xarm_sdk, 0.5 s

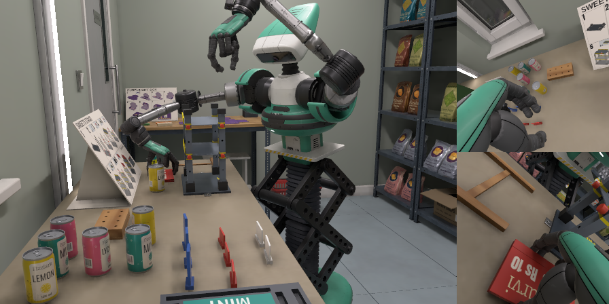R 490 -273 835, -2 1 -100, -88 47 2, 80, tips 15 -2 124, 24 92 125, 7 93 125, -10 40 62, -21 40 56. L 540 218 1237, -10 0 -100, -99 7 10, 28, tips 15 -25 124, 24 -68 125, 6 -68 125, -10 -40 66, -22 -39 60. Base. Camera 1223 1108 1229, -60 -78 -20, -79 61 -2
right.set_servo_cartesian([489.7, -272.9, 834.9, 178.6, 0.1, -118.3])
right.set_gripper_position(708)
right.move_thumb(15.5, -2.4, 124.2)
right.move_index(23.8, 92.1, 125.2)
right.move_middle(6.5, 92.9, 125.0)
right.move_ring(-10.1, 40.3, 62.1)
right.move_little(-20.9, 39.7, 56.1)
left.set_servo_cartesian([540.5, 218.4, 1237.4, 174.5, -0.4, -94.2])
left.set_gripper_position(245)
left.move_thumb(15.1, -25.5, 124.2)
left.move_index(23.6, -67.9, 125.2)
left.move_middle(6.2, -68.4, 125.1)
left.move_ring(-10.2, -39.8, 66.2)
left.move_little(-21.7, -39.3, 59.7)
base.move(0.0, 0.0, 0.0)

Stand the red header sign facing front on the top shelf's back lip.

right.set_servo_cartesian([489.4, -273.0, 868.3, 178.3, 0.1, -118.3])
right.set_gripper_position(576)
right.move_thumb(16.8, 31.9, 122.9)
right.move_index(22.7, 76.0, 125.3)
right.move_middle(6.4, 78.4, 123.8)
right.move_ring(-10.1, 40.7, 57.9)
right.move_little(-21.1, 40.2, 53.0)
left.set_servo_cartesian([540.0, 218.5, 1237.8, 174.5, -0.4, -94.2])
left.move_thumb(14.3, -25.1, 124.2)
left.move_index(23.7, -68.5, 125.4)
left.move_middle(6.1, -67.9, 124.5)
left.move_ring(-9.8, -39.9, 66.1)
left.move_little(-21.3, -39.7, 59.8)
